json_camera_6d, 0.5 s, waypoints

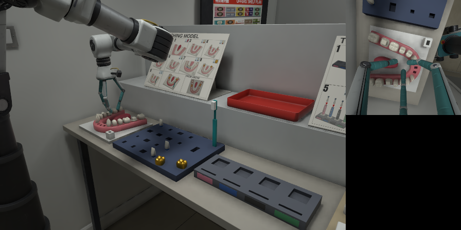R -280 -27 1161, 8 93 37, -89 23 -40, 28, tips 0 -25 199, 15 9 200, -15 9 199. Base. Camera 466, -3 -93 -36
{"arm": {"position": [-0.280, -0.027, 1.161], "rotation": [0.459, 0.296, -0.838, -0.885, 0.233, -0.402], "gripper": 0.028, "thumb": [0.000, -0.025, 0.199], "index": [0.015, 0.009, 0.200], "middle": [-0.015, 0.009, 0.199]}, "base": [0.000, 0.000, 0.000]}

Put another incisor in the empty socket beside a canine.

{"arm": {"position": [-0.085, -0.022, 1.144], "rotation": [0.663, 0.245, -0.708, -0.748, 0.266, -0.608], "gripper": 0.028, "thumb": [0.000, -0.025, 0.199], "index": [0.015, 0.009, 0.200], "middle": [-0.016, 0.009, 0.199]}, "base": [0.000, 0.000, 0.000]}
